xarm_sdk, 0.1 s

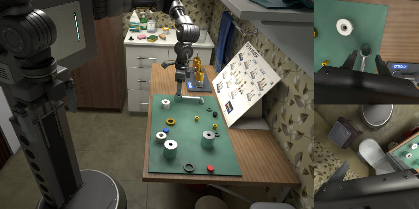R 351 -260 1210, 0 0 -100, 0 100 0, 110. L 419 420 957, 0 0 -100, -29 96 1, 54. Base. Camera 740 -531 1561, -34 74 -58, 90 44 4
right.set_servo_cartesian([350.6, -259.9, 1210.1, 180.0, 0.0, 180.0])
right.set_gripper_position(850)
left.set_servo_cartesian([419.1, 420.0, 957.3, 179.7, -0.1, -163.4])
left.set_gripper_position(417)
base.move(0.0, 0.0, 0.0)

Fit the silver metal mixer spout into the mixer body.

right.set_servo_cartesian([350.4, -259.8, 1210.1, 180.0, 0.0, 180.0])
left.set_servo_cartesian([419.6, 418.3, 955.5, 180.2, 0.1, -161.8])
